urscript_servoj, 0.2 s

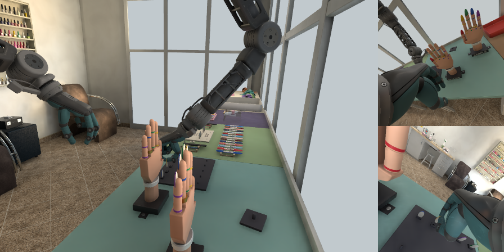R joints -23 44 -58 93 -68 -23 93, 137 -169 52, 6 4 -100, 83 55 7, 0, tips 17 38 105, 19 52 107, 6 44 63, -10 42 56. L joints 42 56 -107 119 70 -34 -62, 149 122 203, -1 -2 -100, 49 87 -2, 24, tips 15 -27 124, 24 -67 125, 6 -67 125, -10 -40 66. Torso joints 675. Camera -503 283 425, 72 -63 -28, -66 -75 2
servoj([-0.3950, 0.7654, -1.0145, 1.6244, -1.1818, -0.3996, 1.6311]) # right
rq_move(255) # right
set_thumb([0.017, 0.038, 0.105]) # right
set_index([0.019, 0.052, 0.107]) # right
set_middle([0.006, 0.044, 0.063]) # right
set_ring([-0.010, 0.042, 0.056]) # right
servoj([0.7247, 0.9819, -1.8673, 2.0828, 1.2143, -0.5992, -1.0849]) # left
rq_move(190) # left
set_thumb([0.015, -0.027, 0.124]) # left
set_index([0.024, -0.067, 0.125]) # left
set_middle([0.006, -0.067, 0.125]) # left
set_ring([-0.010, -0.040, 0.066]) # left
set_torso([0.675])

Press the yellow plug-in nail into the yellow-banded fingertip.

servoj([-0.4195, 0.8530, -1.0618, 1.8285, -1.0249, -0.5088, 1.4685]) # right
set_thumb([0.018, 0.044, 0.103]) # right
set_index([0.020, 0.045, 0.103]) # right
servoj([0.7249, 0.9803, -1.8671, 2.0811, 1.2148, -0.5995, -1.0847]) # left
set_thumb([0.015, -0.028, 0.124]) # left
set_index([0.025, -0.067, 0.125]) # left
